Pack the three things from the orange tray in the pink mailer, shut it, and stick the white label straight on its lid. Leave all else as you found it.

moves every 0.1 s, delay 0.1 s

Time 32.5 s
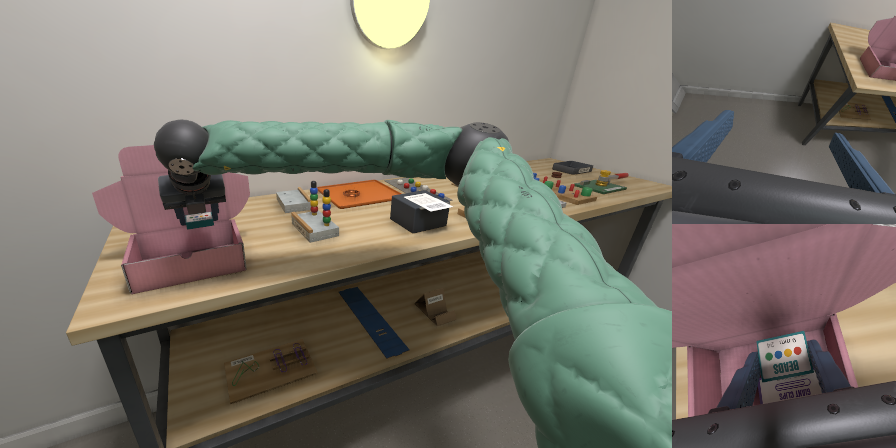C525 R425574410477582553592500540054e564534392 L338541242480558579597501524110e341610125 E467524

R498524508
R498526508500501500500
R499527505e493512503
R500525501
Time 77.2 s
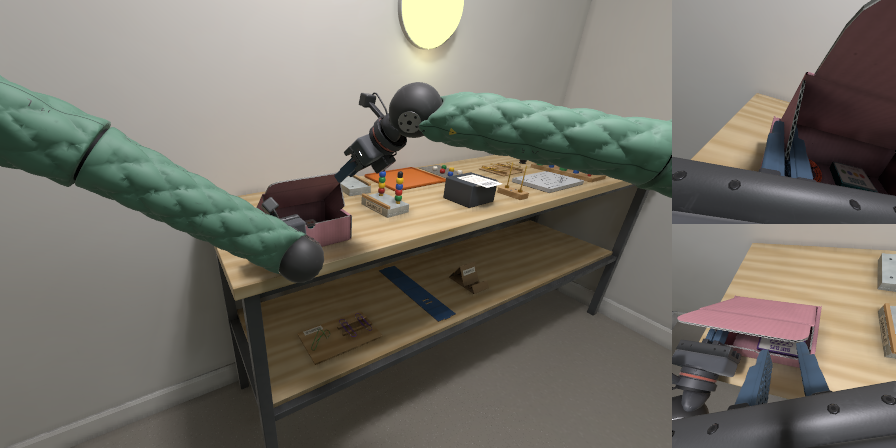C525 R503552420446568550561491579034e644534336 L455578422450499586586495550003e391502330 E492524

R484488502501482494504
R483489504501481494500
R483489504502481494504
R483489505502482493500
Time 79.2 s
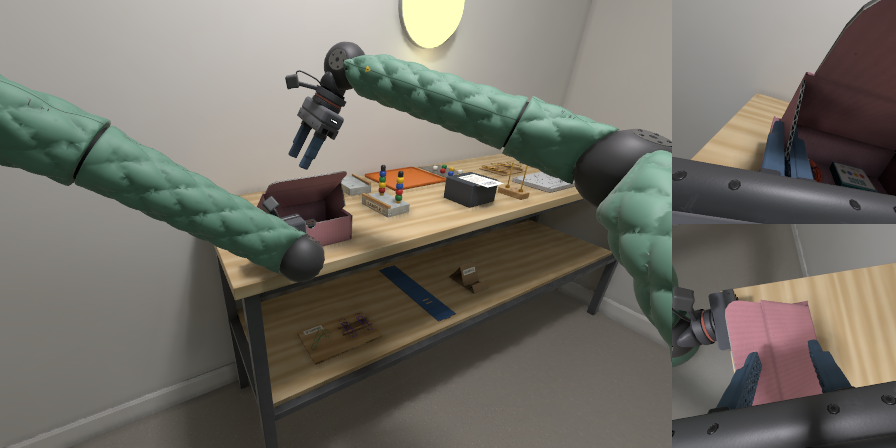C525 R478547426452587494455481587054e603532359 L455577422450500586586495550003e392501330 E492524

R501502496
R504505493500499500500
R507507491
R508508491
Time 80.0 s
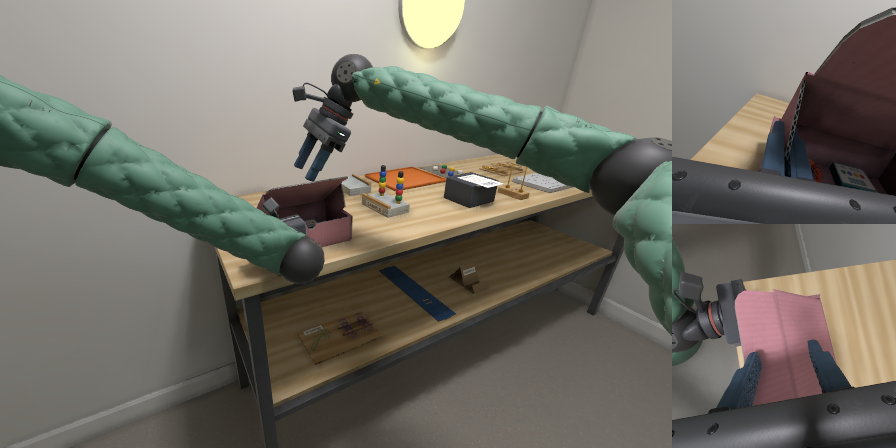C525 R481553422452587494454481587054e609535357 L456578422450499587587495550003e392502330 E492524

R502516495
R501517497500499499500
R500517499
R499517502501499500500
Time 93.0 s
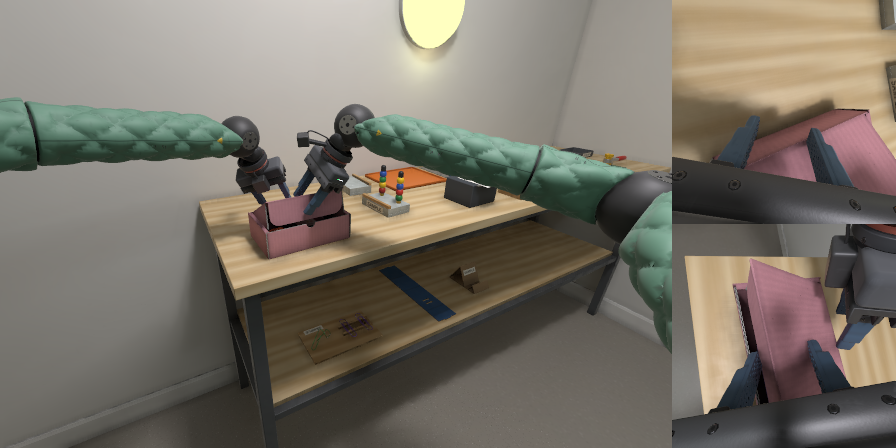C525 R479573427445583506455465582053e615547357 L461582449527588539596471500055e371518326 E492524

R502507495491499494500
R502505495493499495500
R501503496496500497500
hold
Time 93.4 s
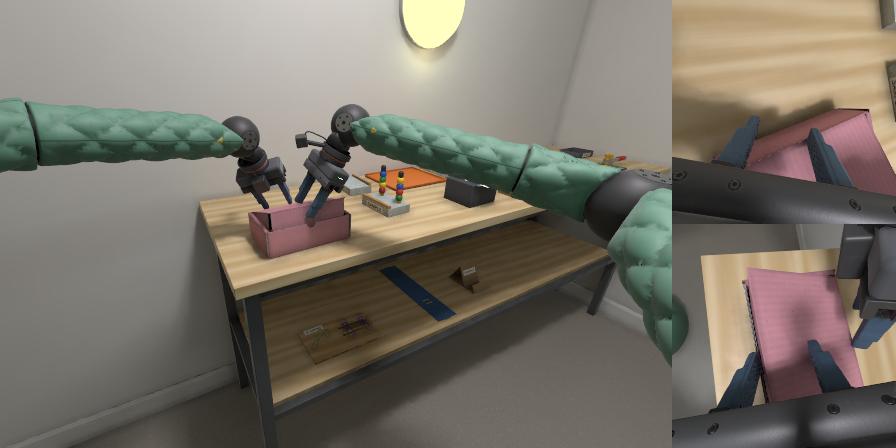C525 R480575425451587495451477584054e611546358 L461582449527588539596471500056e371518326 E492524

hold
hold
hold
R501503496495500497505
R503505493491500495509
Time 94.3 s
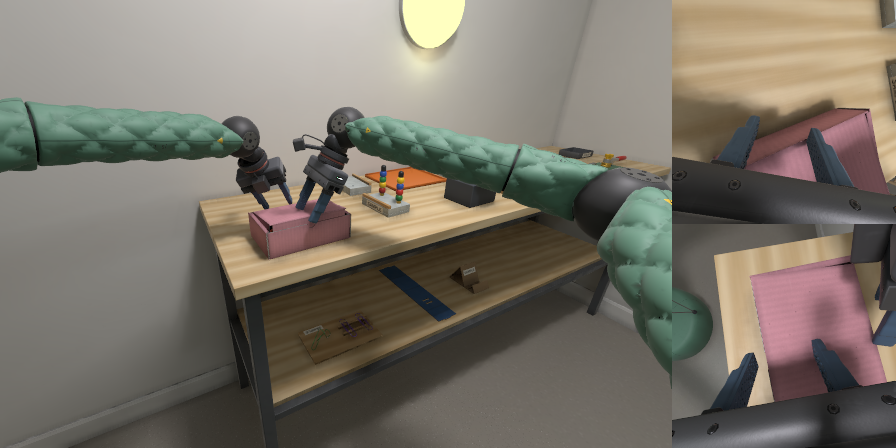C525 R481579423457589483450492586063e608546360 L461582449527588539596471500056e371518326 E492524

R500504498498500499500
R500501498
hold
hold
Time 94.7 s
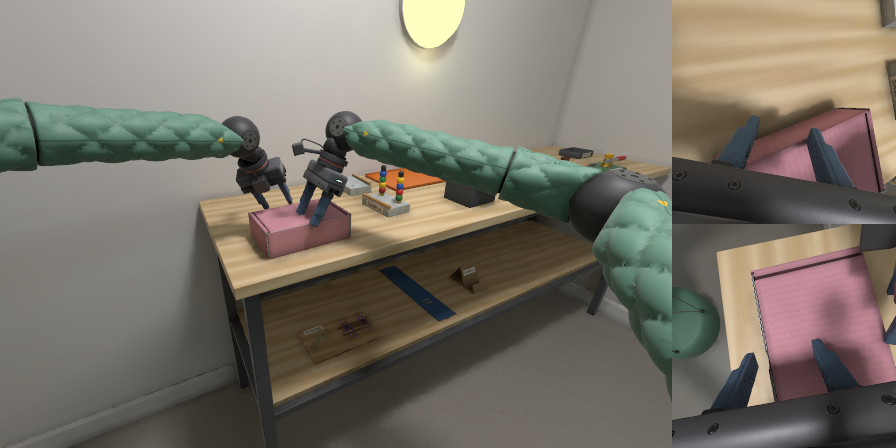C525 R482581423459589480450496586063e607547360 L461582449527588539596471500056e371518326 E492524

R500488498 L499492501
R503477499500500499497 L498481502500500501495
R517472504504501500500e506489496 L496469501501501502500
R534475510508502501496e520492491 L495465498503503504493
R548481515510503502500e530497487 L494469489505506508493
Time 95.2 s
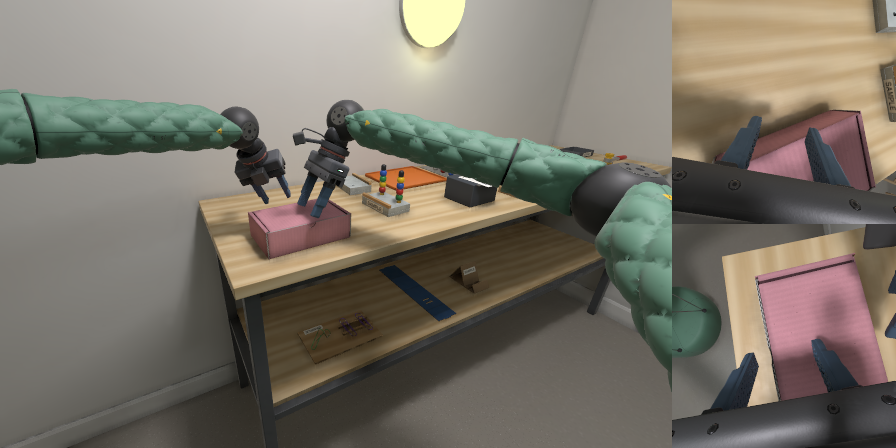C525 R484574423459589482450495587062e608543359 L461576450526588539596472499051e372515325 E492524

R552489517511503501500e533503485 L493477481506509512500
R553494518511502501500e534505483 L490484475507510513493
R551495518511502501497 L490489474507510513500
R551496517511503501500 L490494476506509511494
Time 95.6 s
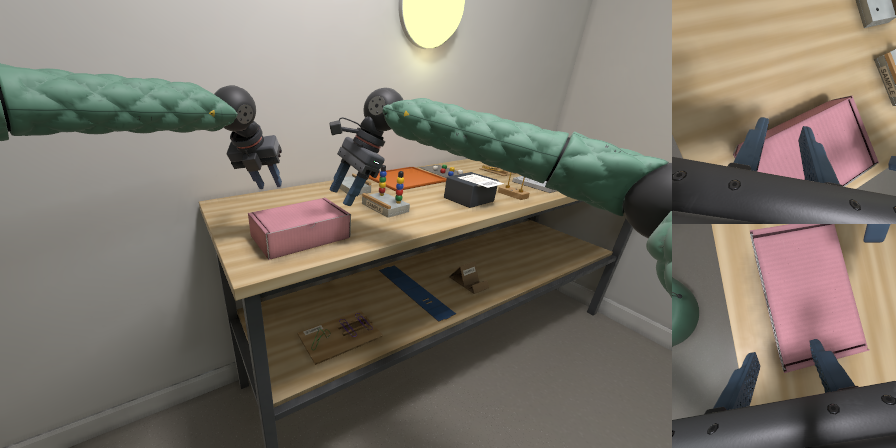C525 R504569430457590497454481587058e623542352 L457566444518588544598487487037e368507320 E492524

R550497517511503501500 L492497481505507509500
R552497518511503501500 L495499488503504505500
R550498517511502501496e526508482
R551499517511503501500e525509482
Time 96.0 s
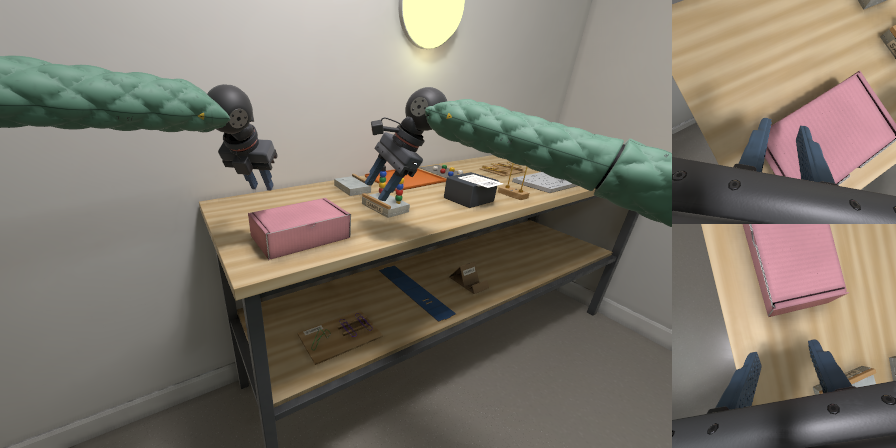C525 R523568437455589511457468584055e638545343 L455565437511587549597500477031e364503314 E492524

R551498517511503501500e524508481
R551498517511503501500 Le506503506
R550498516511503501496
R551498517511503501500
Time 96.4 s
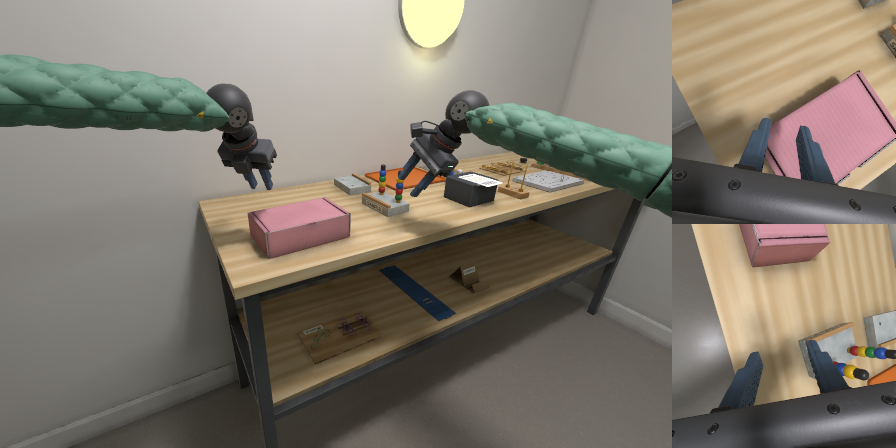C525 R547568445454584528461453579051e650547333 L454565436511587549597500476031e364502314 E492524

R552500517511503501500
R551500517511502501500
R552499517512503501497
R551499516511503501500
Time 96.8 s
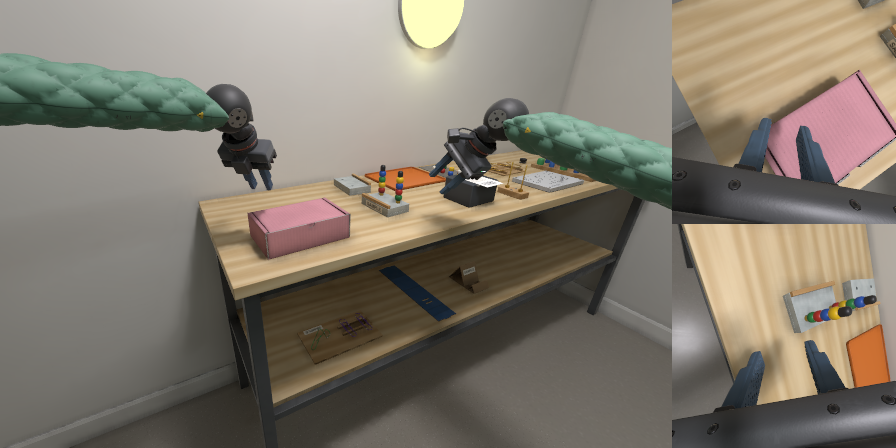C525 R568568453454578542465440572047e659551324 L454565436511587549597500477031e364502314 E492524

R552499516511503501500e513510485
R551500516511503502500e511508487
R550500516512503501500
R552501517511503501500
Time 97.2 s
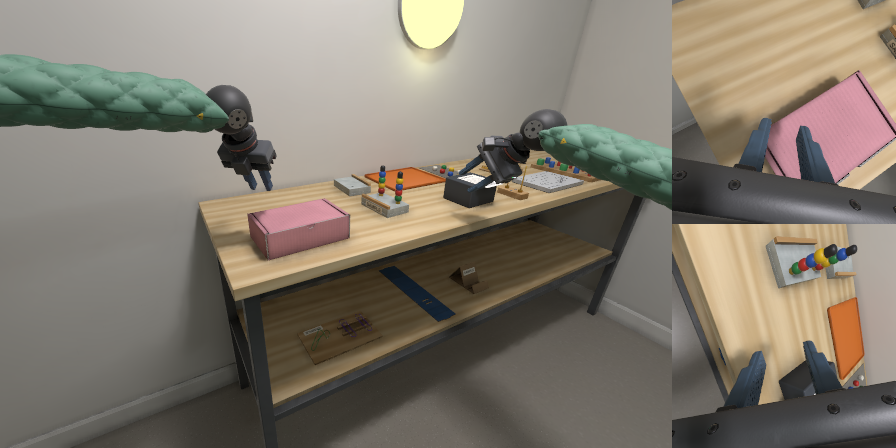C525 R587569459455571554468431565044e666555316 L454565436511587549597500477031e364502314 E492524

R551500517511503501500
R551501516511503501500 L499499499
R550501515512503501500
R544501513510502501500
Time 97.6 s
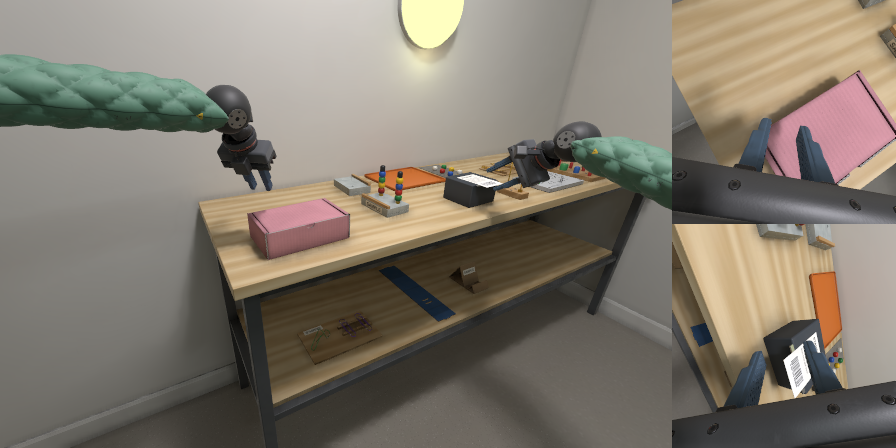C525 R611570468456559568473419553044e671560310 L454565436511587549597500477031e364502314 E492524

R536501511508502501500e500507501
R520500506
R506498501502501500500
hold
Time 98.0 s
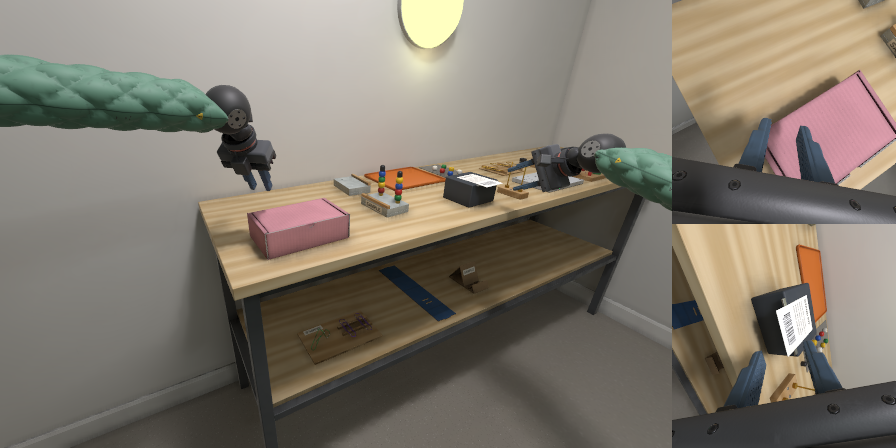C525 R626572472457551575475414544044e672562307 L454565436511587549597500477031e364502314 E492524

hold
hold
hold
R498497499
R496497499 L497499499
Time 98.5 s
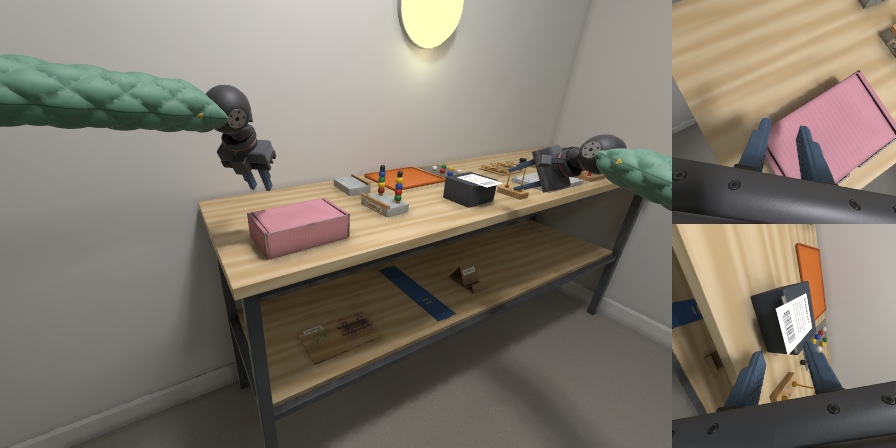C525 R626572472457550575475414544044e672562307 L454565437511587549597500477031e364502314 E492524

hold
hold
hold
R497501504
R494504510
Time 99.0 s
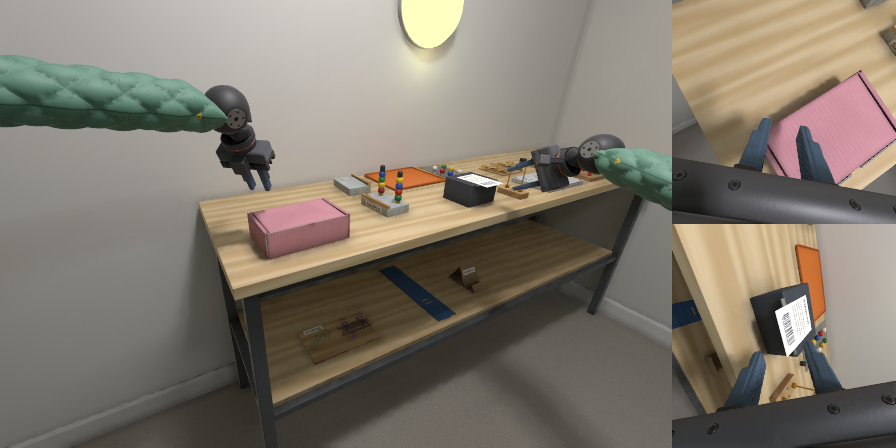C525 R626571473457550575475414544044e672562307 L453565437511587549597500477031e364502314 E492524

R490508515
R489508517
R490506516
R491502514
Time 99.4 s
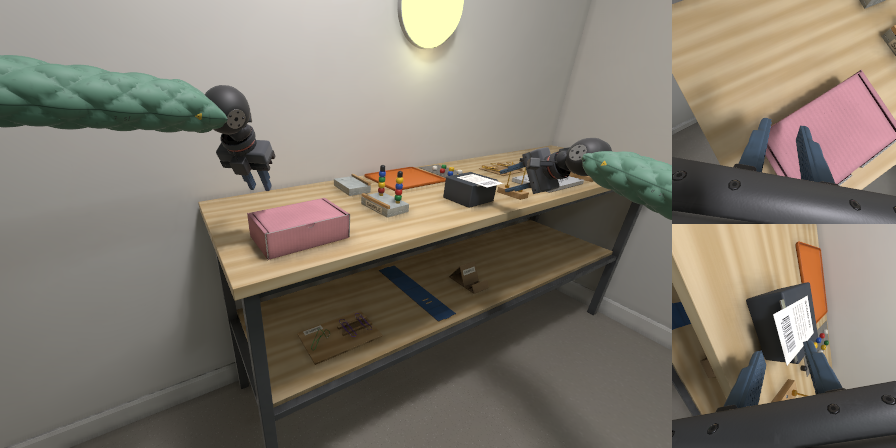C525 R623575478457550575475414544044e669563313 L453565437511587549597500477031e364502314 E492524

R492500512
R492499510
R493498509
R495498506
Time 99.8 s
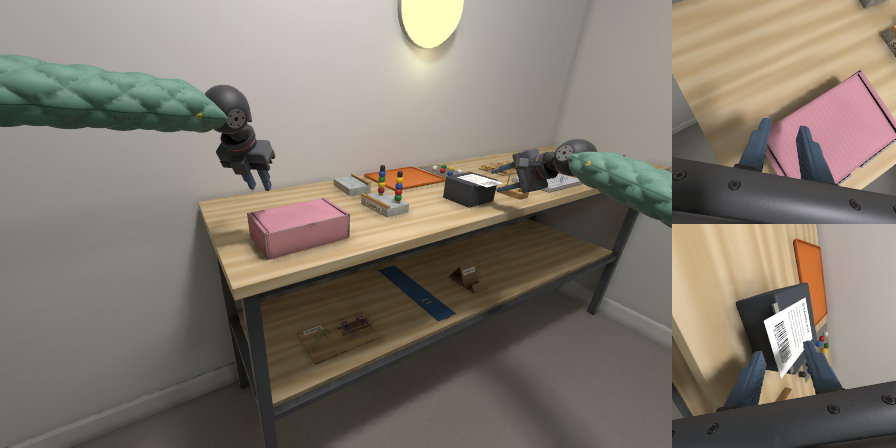C525 R619576484457550575475414544044e665564318 L453565436511587549597500477031e364502314 E492524

R496498503
hold
hold
R500497499500501500495
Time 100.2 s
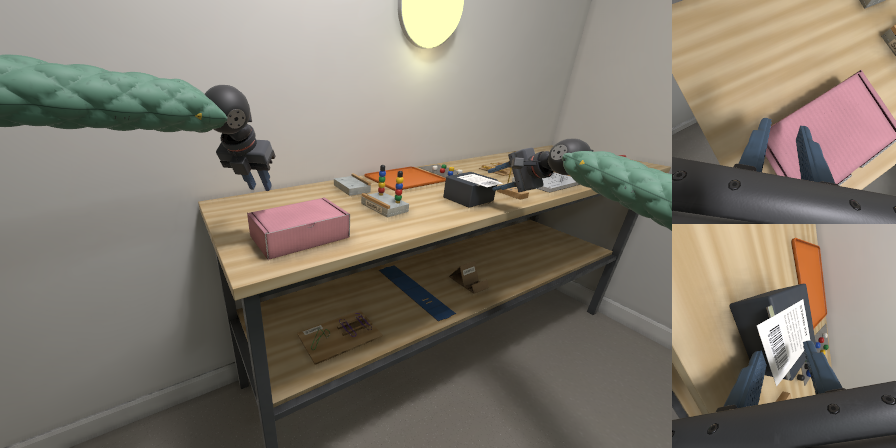C525 R618577486457550575475414544044e663564320 L453565436511587549597500477031e364502314 E492524

hold
hold
R499498498500500500495
hold
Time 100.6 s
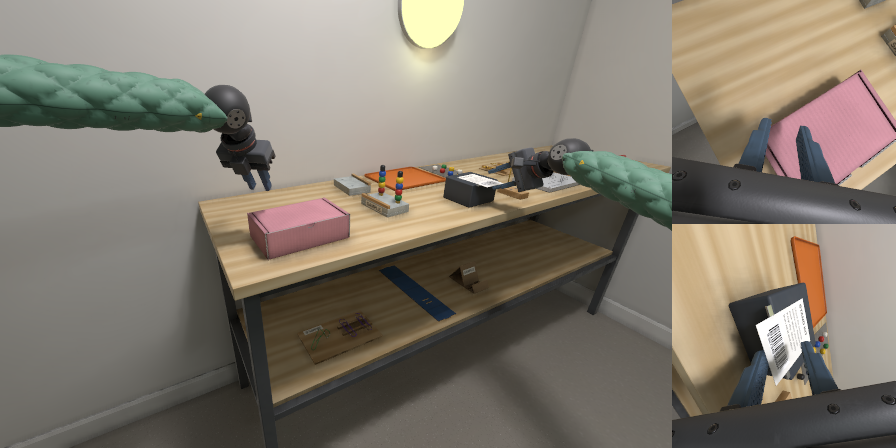C525 R619576486458550575476414544039e663563320 L453565436511587549597500477031e364502314 E492524

R499497498500500500495
hold
R499497499501500500495
R499498499
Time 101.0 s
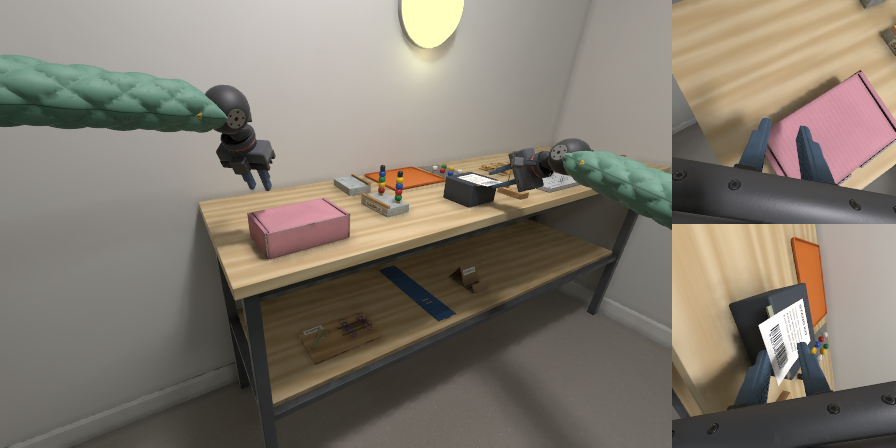C525 R618576486458551575476414544031e663563320 L453565436511587549597500477031e364502314 E492524

R499498499500500500495
hold
R499497499500500500495
hold
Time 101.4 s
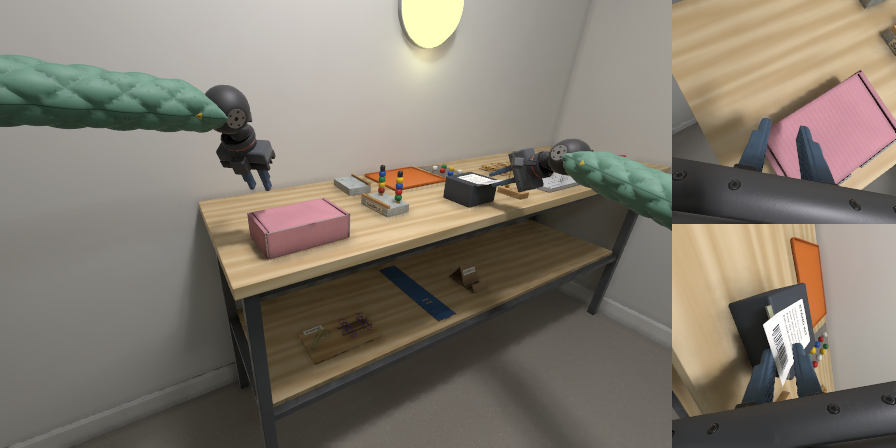C525 R618576486458550575476414544021e663564320 L453565436511587549597500477031e364502314 E492524

R499498498500500500495
hold
R499498499500500500497
hold
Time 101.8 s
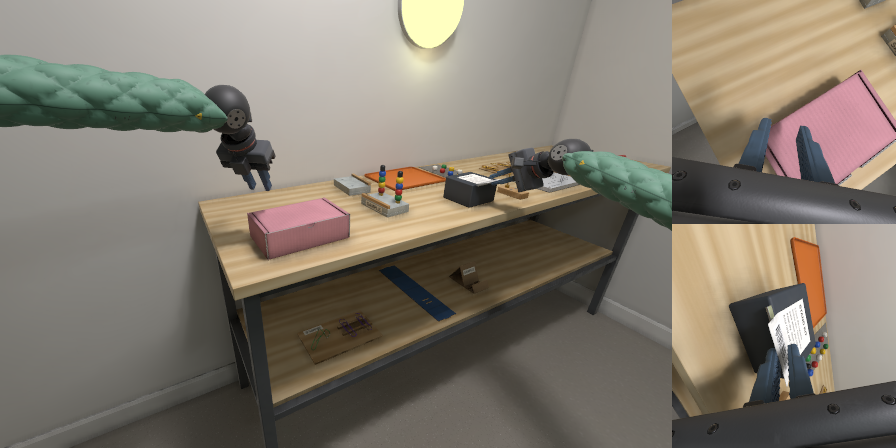C525 R618576486458550575476414544011e663564320 L453565436511587549597500477031e364502314 E492524

R499498499500500499497
hold
R499498498500500500500
hold
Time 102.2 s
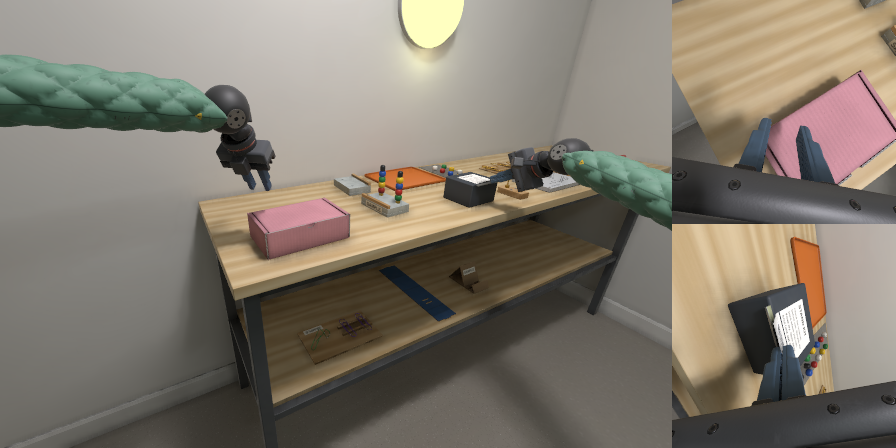C525 R618576486458550575475414544000e663564320 L453565436511587549597500477031e364502314 E492524

hold
hold
R499490498
R499480498
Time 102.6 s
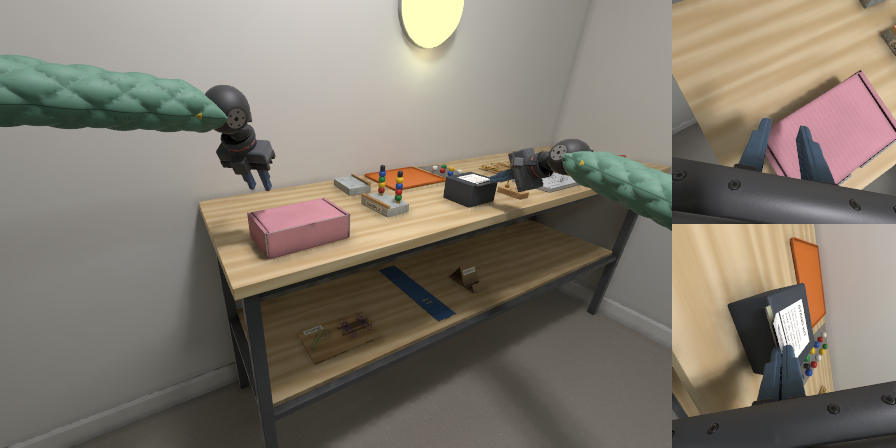C525 R618576486458550576476413544000e663564320 L453565436511587549597500477031e364502314 E492524

R499467498 L499498498
R499460496e492486509
R494459489
R487463481
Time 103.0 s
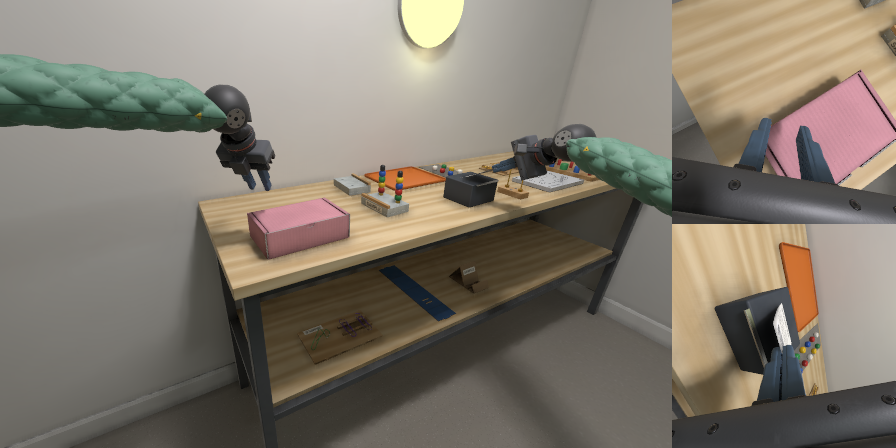C525 R618568486458550575476413544000e662560321 L453565436511587549597500477031e363502314 E492524

R476473470
R465481463
R458487461
R453490463500499500500
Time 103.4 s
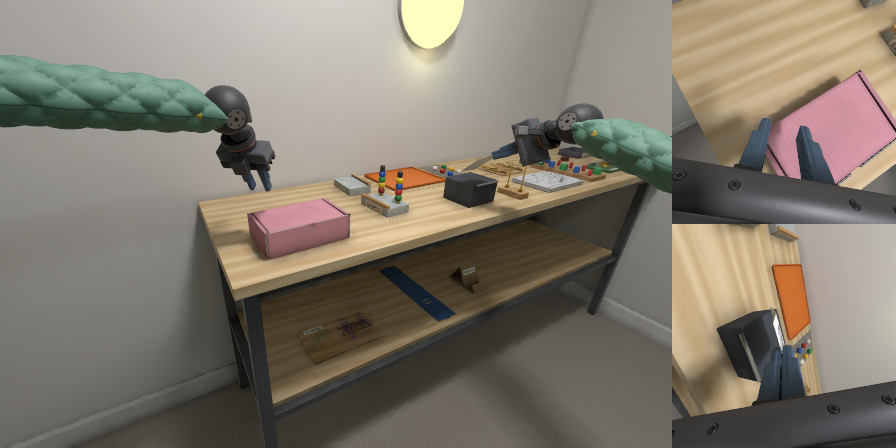C525 R612556477458550575476414544000e667556315 L453565436511587549597500477031e364502314 E492524

R452492466
R450493468e499495501
R448494469e497496504
R449495471e495497507
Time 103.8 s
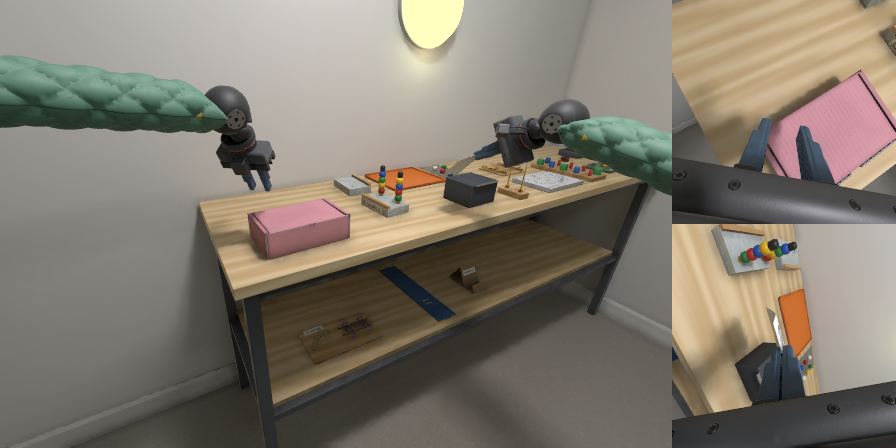C525 R590552461458550575475413544000e670554310 L453565436511587549597500477031e364502314 E492524

R447496472e493498510
R446497472e491495512
R446497474
R446498476
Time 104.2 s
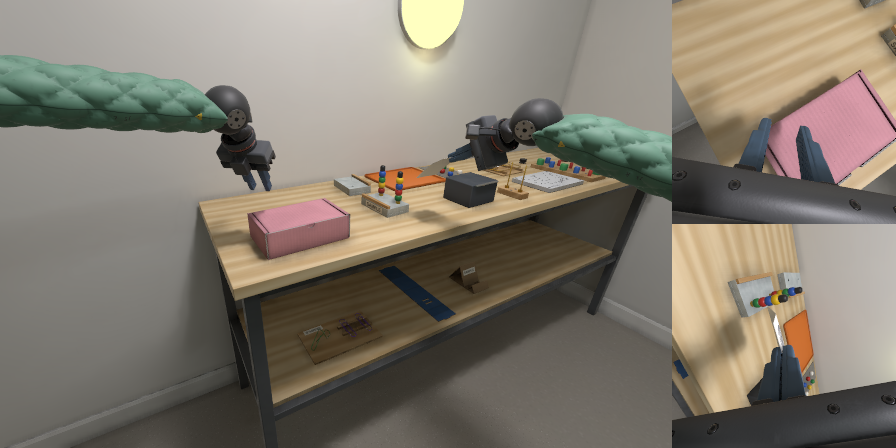C525 R572551452458550575476413544000e669552312 L453565437511587549597500477031e364502314 E492524

R445499477
R446500478
R443501478500499500500e478495526
R444501480
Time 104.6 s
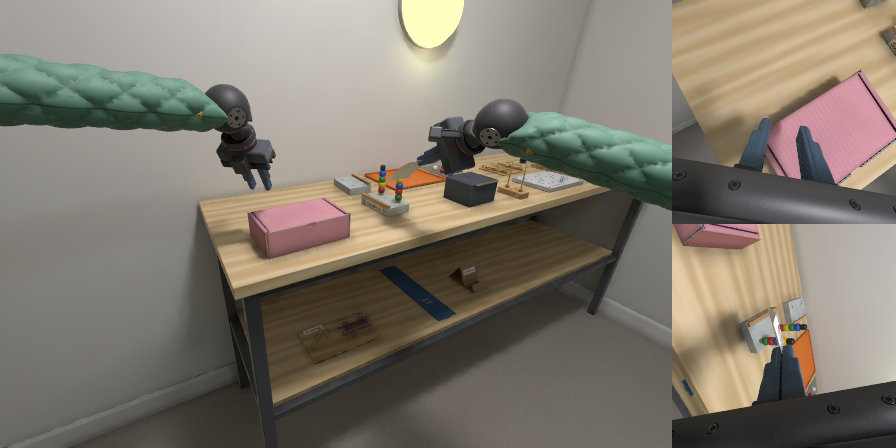C525 R548551441457550575476413544000e664550319 L454565437511587549597500477031e364502314 E492524

R444501481
R442502482
R442504484e468497532
R443505486
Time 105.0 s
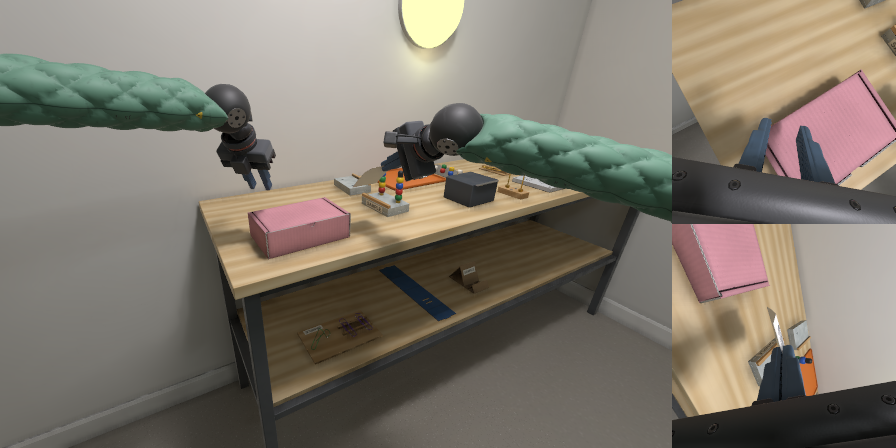C525 R525552434457550575475414544000e655548329 L454565437511587549597500477031e364502314 E492524

R442506487
R442508489
R442509493e456501533
R444510497
